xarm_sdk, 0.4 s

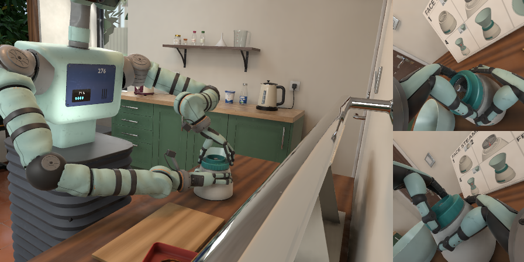R 476 166 72, -16 98 -12, 99 16 -1, 81, tips 13 -13 102, 19 95 101, 4 100 98. L 479 174 107, 1 0 -100, -85 -52 -1, 81, tips 12 11 103, 17 -91 103, 3 -87 105. Base. Camera 919 -658 417, -52 83 -22, 84 54 6
right.set_servo_cartesian([476.5, 165.7, 71.8, -175.7, -83.1, 95.2])
right.set_gripper_position(850)
right.move_thumb(13.5, -12.9, 101.8)
right.move_index(18.6, 94.6, 100.5)
right.move_middle(4.0, 99.8, 98.0)
left.set_servo_cartesian([478.6, 174.4, 106.7, -179.7, -0.2, -58.7])
left.set_gripper_position(850)
left.move_thumb(11.8, 10.9, 102.7)
left.move_index(16.6, -90.6, 103.5)
left.move_middle(2.9, -87.3, 104.9)
base.move(0.0, 0.0, 0.0)

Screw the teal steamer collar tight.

right.set_servo_cartesian([475.5, 166.9, 70.6, -176.7, -83.0, 96.3])
right.move_thumb(10.6, 21.4, 104.9)
right.move_index(17.0, 69.9, 105.6)
right.move_middle(3.6, 89.1, 100.3)
left.set_servo_cartesian([476.6, 173.7, 104.6, -180.2, -0.1, -106.7])
left.set_gripper_position(769)
left.move_thumb(12.4, 3.9, 104.3)
left.move_index(17.2, -84.3, 105.3)
left.move_middle(3.1, -84.7, 105.0)
